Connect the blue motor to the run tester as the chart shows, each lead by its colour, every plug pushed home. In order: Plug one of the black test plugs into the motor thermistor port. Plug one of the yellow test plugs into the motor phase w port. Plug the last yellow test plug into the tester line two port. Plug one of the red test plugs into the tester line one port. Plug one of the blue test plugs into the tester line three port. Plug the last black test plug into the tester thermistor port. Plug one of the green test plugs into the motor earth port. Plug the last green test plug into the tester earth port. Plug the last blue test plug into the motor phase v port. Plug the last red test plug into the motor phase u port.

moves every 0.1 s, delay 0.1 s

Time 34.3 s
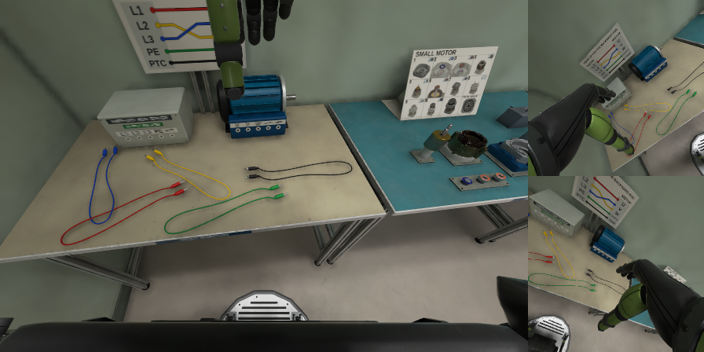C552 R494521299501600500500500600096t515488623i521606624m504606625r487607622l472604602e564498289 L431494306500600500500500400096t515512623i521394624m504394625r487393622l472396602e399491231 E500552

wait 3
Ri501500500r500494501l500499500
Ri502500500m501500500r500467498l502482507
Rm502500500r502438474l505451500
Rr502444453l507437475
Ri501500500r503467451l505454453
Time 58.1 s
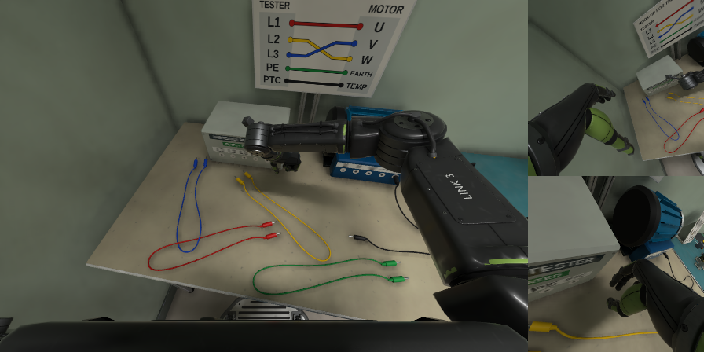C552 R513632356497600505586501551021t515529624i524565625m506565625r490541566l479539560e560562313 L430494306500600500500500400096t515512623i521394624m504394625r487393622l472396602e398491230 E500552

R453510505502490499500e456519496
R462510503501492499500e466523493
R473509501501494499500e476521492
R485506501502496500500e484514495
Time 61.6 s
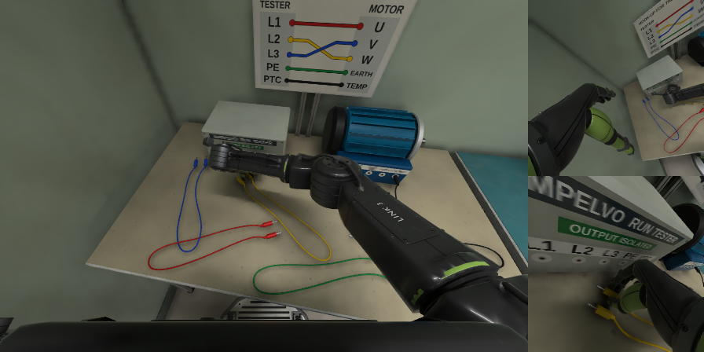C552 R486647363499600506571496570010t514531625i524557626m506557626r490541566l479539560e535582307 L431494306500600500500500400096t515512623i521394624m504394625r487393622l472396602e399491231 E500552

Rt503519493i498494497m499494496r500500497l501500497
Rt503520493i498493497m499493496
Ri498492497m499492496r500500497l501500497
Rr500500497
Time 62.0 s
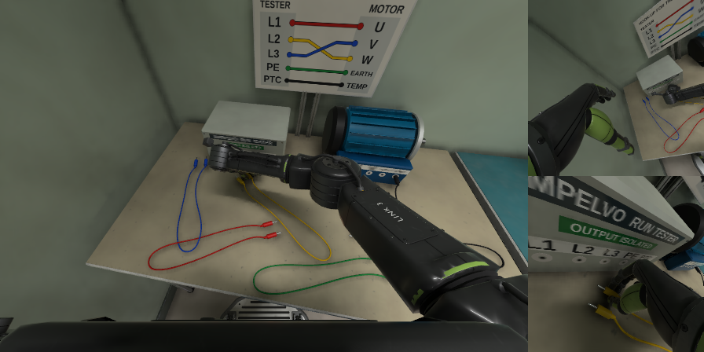C552 R486647363499600506571497570009t514534624i523557625m506557625r490540564l479539557e536582307 L431494306500600500500500400096t515512623i521394624m504394625r487393622l472396602e399491231 E500552

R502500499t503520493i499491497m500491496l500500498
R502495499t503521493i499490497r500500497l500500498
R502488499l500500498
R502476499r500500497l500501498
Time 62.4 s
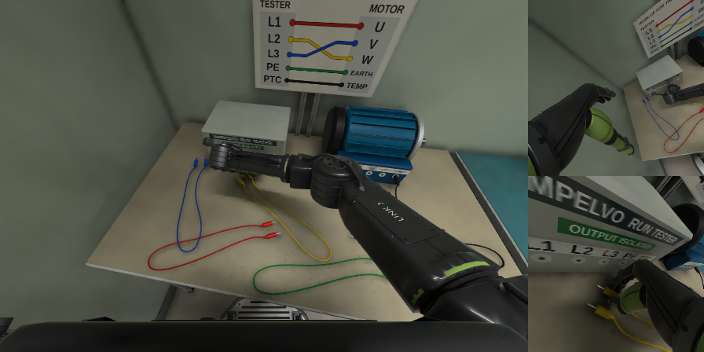C552 R487646362499600506571496570008t514534624i524557625m506557625r490540560l479539554e536582306 L431494306500600499500499400096t515512623i521394624m504394625r487393622l472396602e399491230 E500552

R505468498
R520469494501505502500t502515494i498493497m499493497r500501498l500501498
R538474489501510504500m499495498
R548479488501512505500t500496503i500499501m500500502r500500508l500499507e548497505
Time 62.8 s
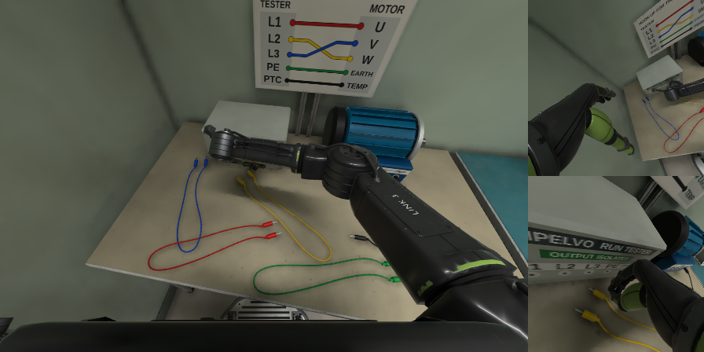C552 R492634361497600508575497566000t515545621i523552624m506552623r491541558l479540552e542578309 L431494306501600500500500400096t515512623i521394624m504394625r487393622l472396602e399491230 E500552

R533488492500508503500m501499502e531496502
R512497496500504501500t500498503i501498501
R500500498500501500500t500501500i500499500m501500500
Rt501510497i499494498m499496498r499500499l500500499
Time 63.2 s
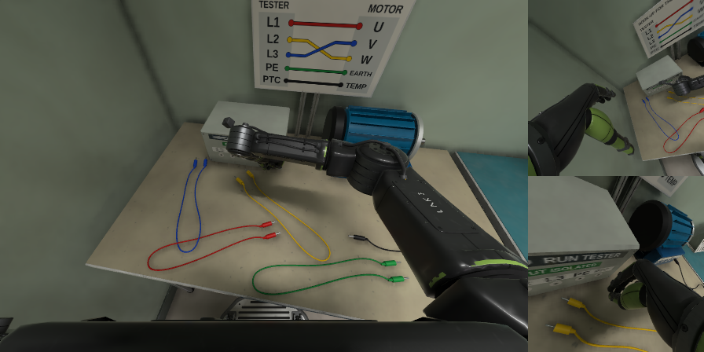C552 R502630358494599509581500559000t515541625i524552626m506551625r491540566l479539559e555577310 L430494306500600500500500400096t515512623i521394624m504394625r487393622l472396602e398491230 E500552

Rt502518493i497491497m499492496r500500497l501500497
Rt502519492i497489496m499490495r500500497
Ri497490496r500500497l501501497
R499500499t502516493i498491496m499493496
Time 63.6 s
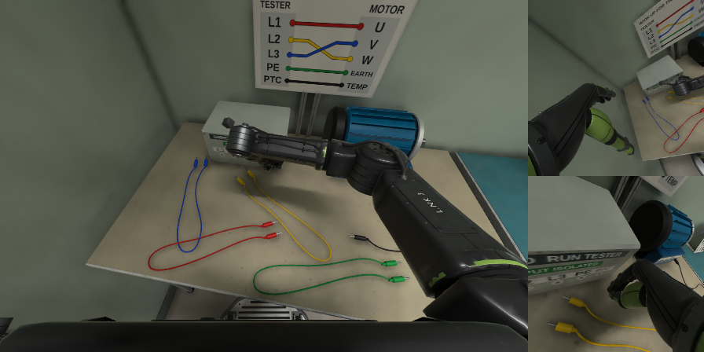C552 R502630358494599509581500559000t515545624i524550626m506550624r490540563l479539557e556577310 L431494306501600500500500400096t515512623i521394624m504394625r487393622l472396602e399491230 E500552

R493504501500499499500t501503497i500504500m500503499r499500500l501500500
R486508503500498498500t500485501i500516501m501517502r500500502l500500502
R480511505499497498500t500480501i500524500m500520501r500500504l500500503
R478513505499497498500t499475502i500519500m500518501r500500502
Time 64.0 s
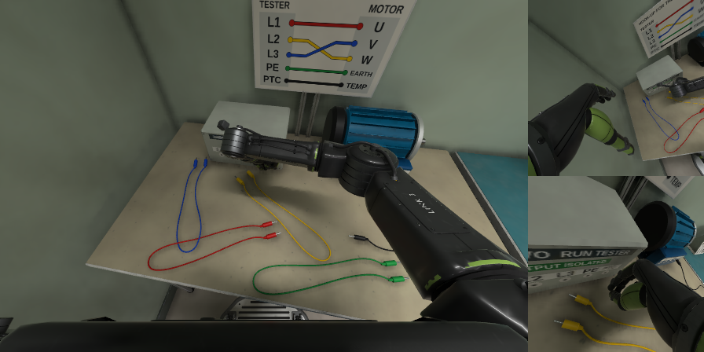C552 R498633359496600508580498560004t516540623i524559626m507559625r490540563l479540557e551578310 L430494306500600500500500400096t515512623i521394624m504394625r487393622l472396602e398491230 E500552

R482512504500497498500i499512500m499512500r500500502l500500502
R488508502500498498500i499504500 L502499498
R494504501l500499501
R498502500500499500500
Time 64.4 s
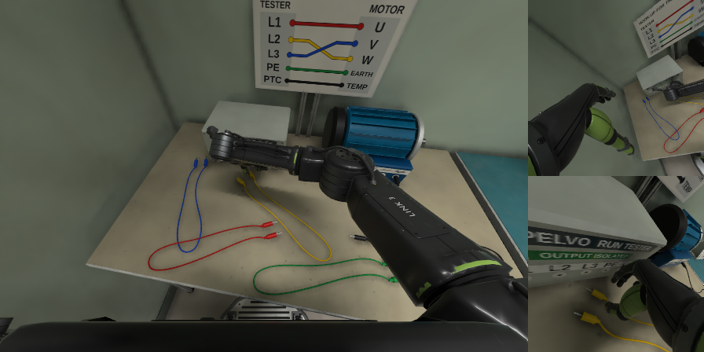C552 R491638361499600507577497563040t515520624i523575626m506575626r490540566l479540559e541579308 L431494306500600500500500400096t515512623i521394624m504394625r487393622l472396602e399491230 E500552

Rt500499500
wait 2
Rt500503500i500496500m500497500
Rt500505500i500493500m500494500
Rt500505500
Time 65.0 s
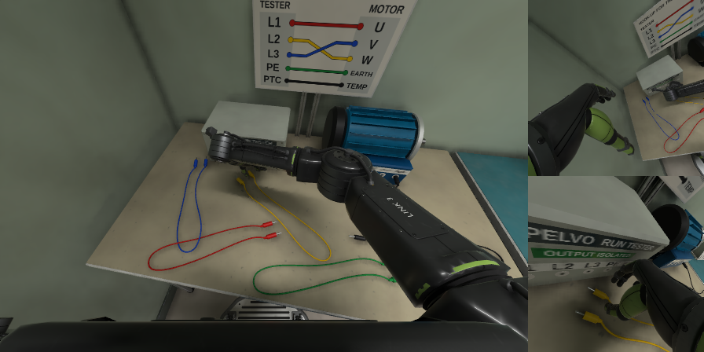C552 R490638361499600507577497564040t515519624i523574626m506575626r490540566l479539559e540579308 L430494306500600500500500400096t515512623i521394624m504394625r487393622l472396602e398491230 E500552

Rt500505500i500493500m500494500
Rt500504500m500495500
Rt500504500
Rt500501499i500498499m500499499
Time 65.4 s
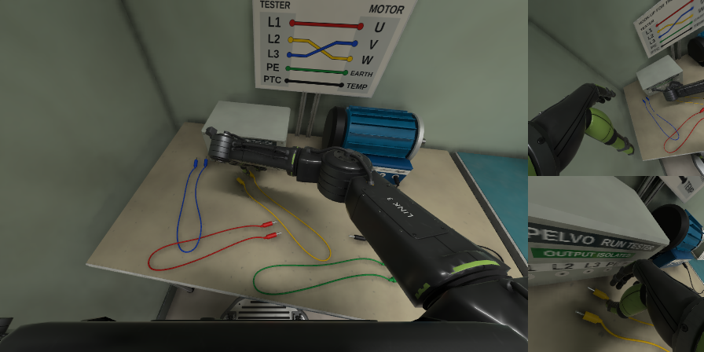C552 R490638361499600507577497564026t515525624i523566626m506567626r490540566l479539559e540579308 L431494306500600500500500400096t515512623i521394624m504394625r487393622l472396602e398491230 E500552

Rt500506499i500497499m500496499r500500499l500500499
Rt500501500i500500499m500499500r500500501l501500500
Rt500505499i500498499m500497499r500500499l500500499
Rt500499500i500502500m500501500r499500500l500500501
Rt500500501r499500500
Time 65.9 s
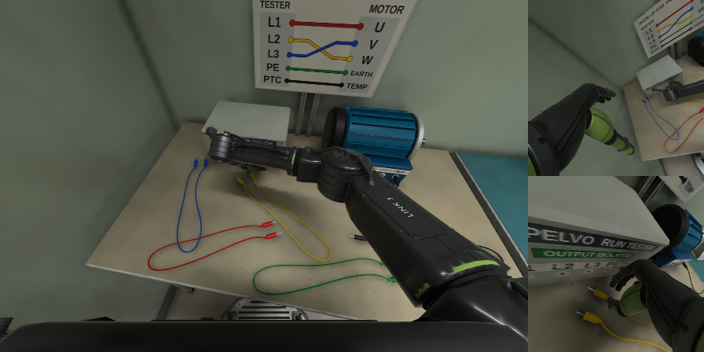C552 R490638361499600507577497564017t515531623i523563624m506563624r490540565l479539559e540579308 L431494306500600500500500400096t515512623i521394624m504394625r487393622l472396602e399491230 E500552

Rr500500501
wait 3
R497506503500502500500
R495514507500503500500
R496516505
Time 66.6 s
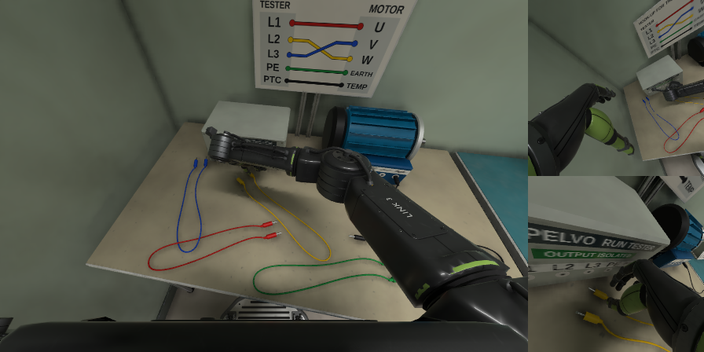C552 R490640362499600507578497563020t515529625i523565625m506564625r490540566l478539560e538580308 L431494306500600500500500400096t515512623i521394624m504394625r487393622l472396602e398491230 E500552

R499513502
R501509500
R502506499
R501504499
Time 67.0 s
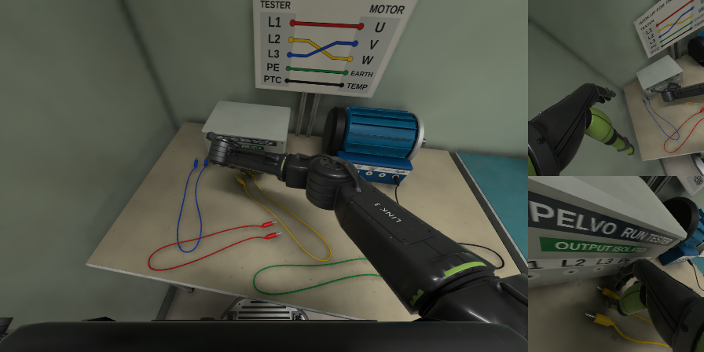C552 R489646364499600506579497562020t515529625i523565625m506564625r490540566l478539560e534582306 L431494306501600500500500400096t515512623i521394624m504394625r487393622l472396602e399491230 E500552

R501502499
hold
hold
R501501499t500499499
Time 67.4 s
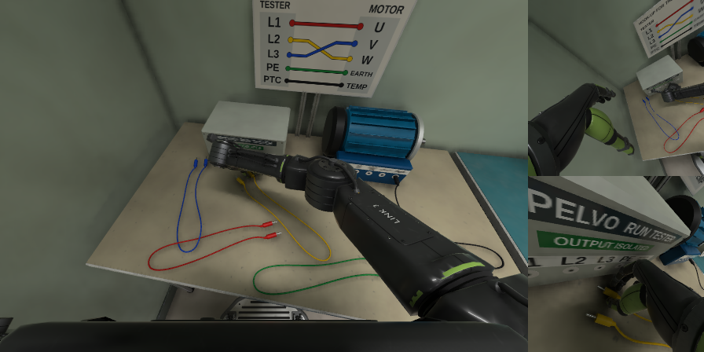C552 R488647364499600507579497562020t515529625i523565625m506564625r490540566l478539560e533583305 L431494306500600500500500400096t515512623i521394624m504394625r487393622l472396602e399491230 E500552

hold
Rt500506500i500497501m500496501
Rt500504500
R501501498i500496500m500496500
R501501498t500505500i500494500m500494500
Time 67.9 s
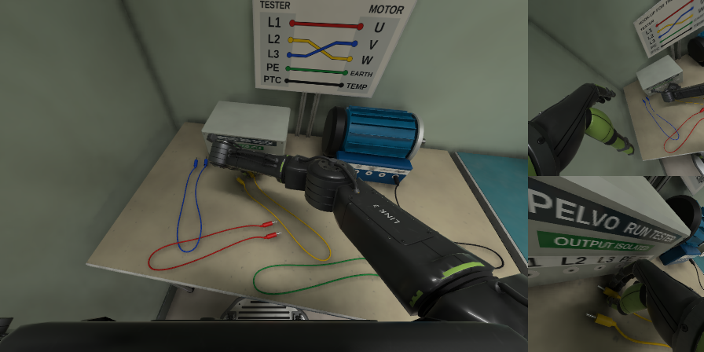C552 R489647364499600507579496562015t515532624i523563626m506562626r490540566l478539560e533583305 L431494306500600500500500400096t515512623i521394624m504394625r487393622l472396602e399491230 E500552

R501500498t500504500i500494500
Rt500502500i500494500m500495500
Rt500504499i500498499m500498499r500500499
Rt501511496i499496497m500495497r500500497l501500498
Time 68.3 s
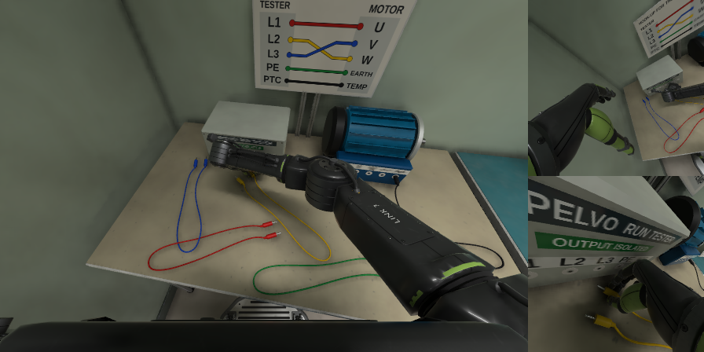C552 R489647364499600507579496562011t515533625i524558626m506559626r490540566l478539560e533583305 L431494306500600500500500400096t515512623i521394624m504394625r487393622l472396602e398491230 E500552

Rt502518494i498493497m499493496l501500497
Rt502518493i498492497r500500497
Rm499492496r500500497l501500497
R501500498i499491497r500500497
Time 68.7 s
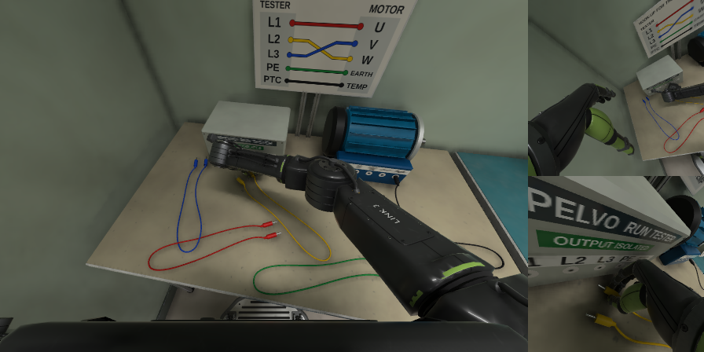C552 R489647364499600507578496562008t515535624i523559625m506559625r490540563l479539557e533583305 L430494306500600500500500400096t515512623i521394624m504394625r487393622l472396602e399491230 E500552

Rr500500497l501500498
R501499498t502518494i499490497r500500497l500500498
R501494499t502519493i498490496m500491496l500500498
R501487499r500501497l500500498
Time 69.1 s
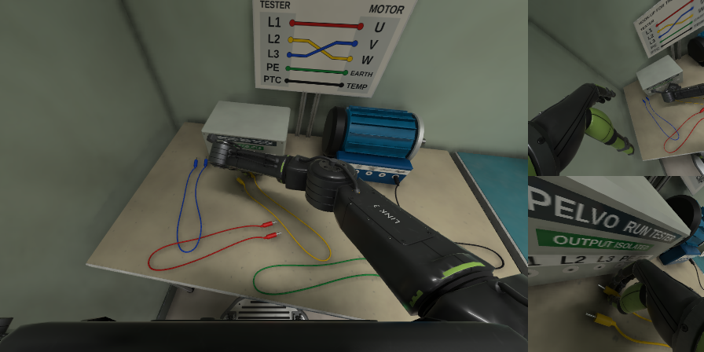C552 R489647364499600507578497562008t515535624i524558626m506559625r490540560l479539554e533583305 L431494306500600500500500400096t515512623i521394624m504394625r487393622l472396602e399491230 E500552

R501476499l500501498e505486506
R505468498500501500500
R521468494501505502500
R538473489501509504500r499501499l500501499
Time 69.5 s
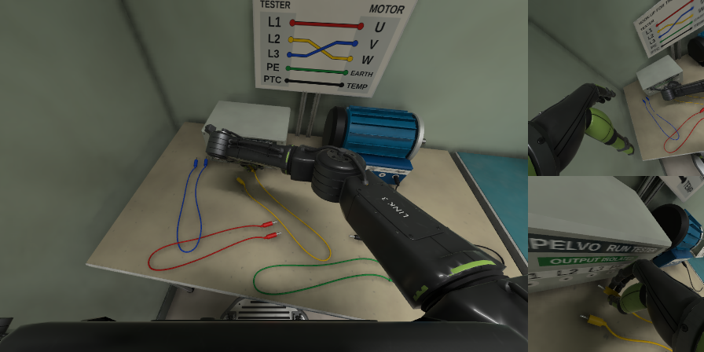C552 R490637363499600507579497561008t515535624i523558625m506558625r490541557l479540552e536578308 L431494306501600500500500400096t515512623i521394624m504394625r487393622l472396602e399491230 E500552

R548479487502511505500
R550483486502512505500e552493503
R551488485502512504500r500502499l500501499e551482502
R551490484501512504500e551482498
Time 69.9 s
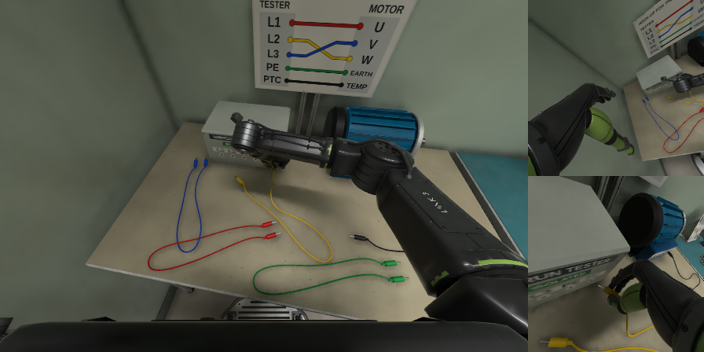C552 R509628358493599511588501547008t515535624i523558625m506558625r490541557l478541551e557577310 L431494306500600499500499400096t515512623i521394624m504394625r487393622l472396602e398491230 E500552

R551493484501512504500e550492492
R551494484502512504500e549498487
R552497484502512504500e548501483
R553498485502512504500e546501480
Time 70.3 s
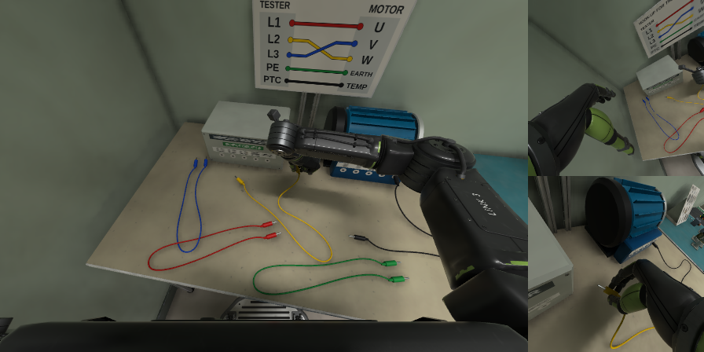C552 R531626352489598516595506531008t515535624i523558625m506558625r490543556l478542551e579572308 L430494306501600500500500400096t515512623i521394624m504394625r487393622l472396602e398491230 E500552

R552500485503512504500e544501477
R551501484503512503500e542502474
R551502484503512503500e539500472
R550504485503512503500e538497470
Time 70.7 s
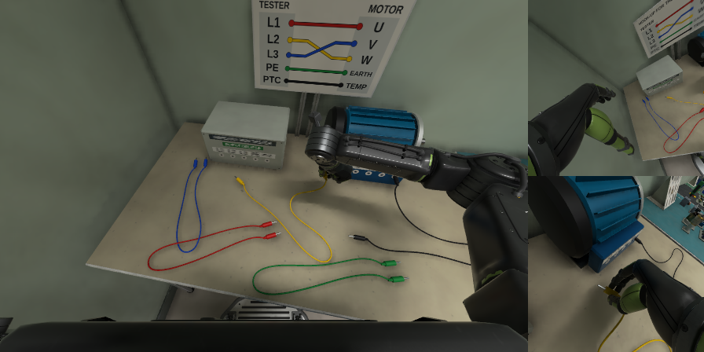C552 R553626345487596523599510514008t515535624i523558625m506558625r490543556l478542551e599573298 L430494306500600500500500400096t515512623i521394624m504394625r487393622l472396602e398491230 E500552

R549506485504512503500
R550508484504512503500
R549510485503512503500
R546512485503511502500
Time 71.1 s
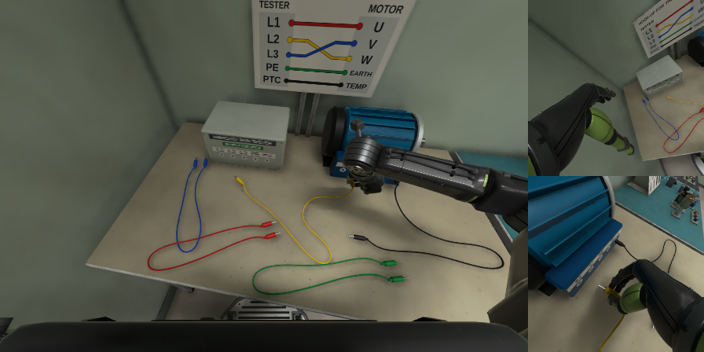C552 R575629339487594531599515496008t515535624i523558625m506558625r490543556l478542551e614572283 L430494306500600500500500400096t515512623i521394624m504394625r487393622l472396602e398491230 E500552

R537512488503509501500
R527511491503507501500
R516508495502505501500
R507503497
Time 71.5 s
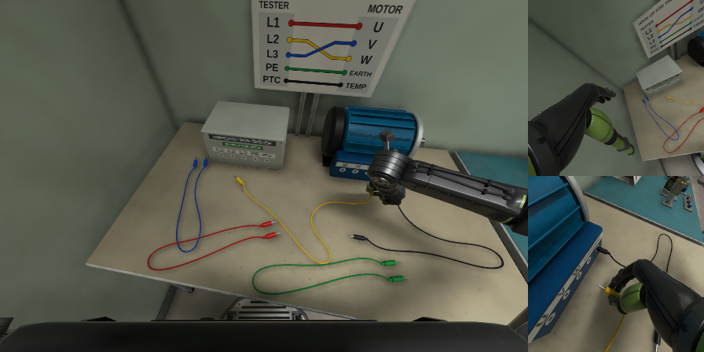C552 R590635335489593536597518485008t515535624i523558625m506558625r490543556l478542551e622572271 L430494306500600500500500400096t515512623i521394624m504394625r487393622l472396602e397491231 E500552

R502500498500501500500 L499499499
hold
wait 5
R498499499
hold
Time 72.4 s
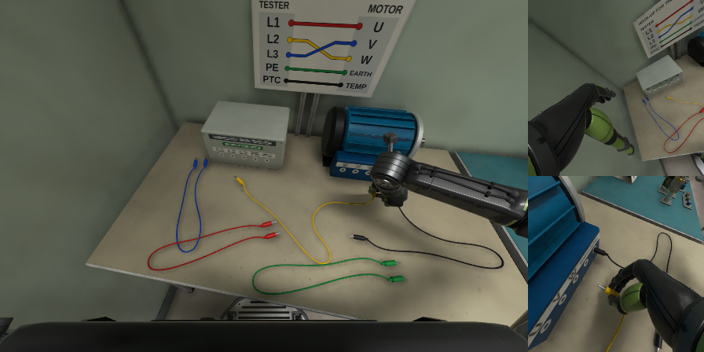C552 R591635335489592536597518483008t515535624i523558625m506558625r490543556l478542551e623572270 L430494306500600500500500400096t515512623i521394624m504394625r487393622l472396602e398491231 E500552

hold
hold
R501500508493499501500
R503500517486498502500
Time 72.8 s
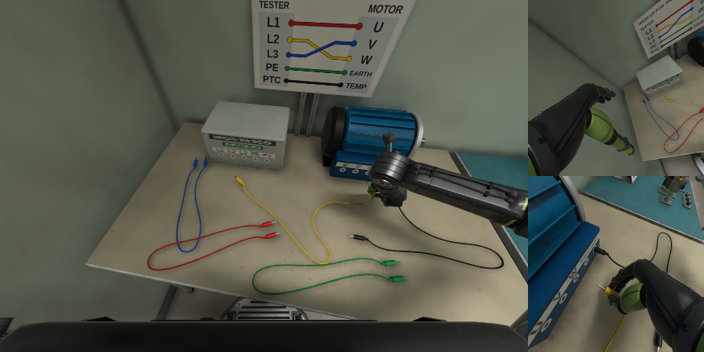C552 R590635335489592537597518483008t515535624i523558625m506558625r490543556l478542551e623572270 L430494306500600500500500400096t515512623i521394624m504394625r487393622l472396602e398491231 E500552

R503500522484498503500
R502500522484498503500
R501499517489499502500
R501498513494500501500
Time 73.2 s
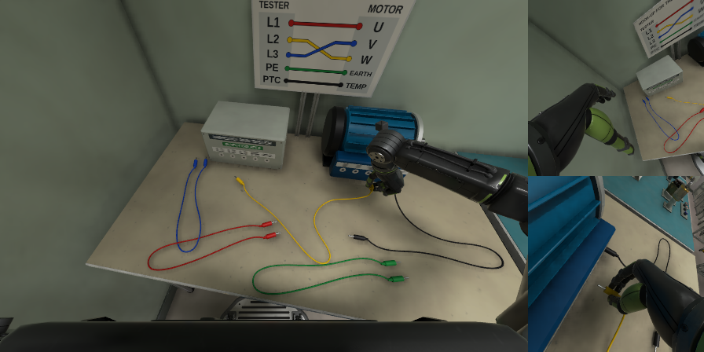C552 R592636342485598514597518482008t515535624i523558625m506558625r490543556l478542551e617572279 L430494306500600500500500400096t515512623i521394624m504394625r487393622l472396602e398491230 E500552

R502499507
R501499505
R501499503
R500499503
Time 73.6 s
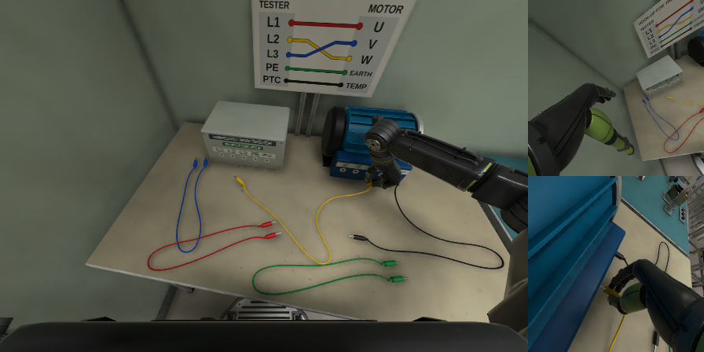C552 R592636347484598509596518481008t515535624i523558625m506558625r490543556l478542551e614573283 L430494306500600500500500400096t515512623i521394624m504394625r487393622l472396602e398491230 E500552

R500499503
R500498502
R500498501
hold
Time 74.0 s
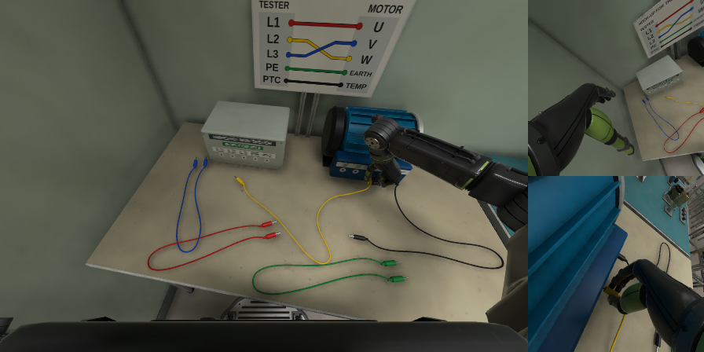C552 R592636348484598509596518481008t515535624i523558625m506558625r490543556l478542551e613573284 L430494306500600500500500400096t515512623i521394624m504394625r487393622l472396602e398491230 E500552

R499499499
hold
Rt501522491i498489496m499491496
R500499501t501524490i498488496m499490496
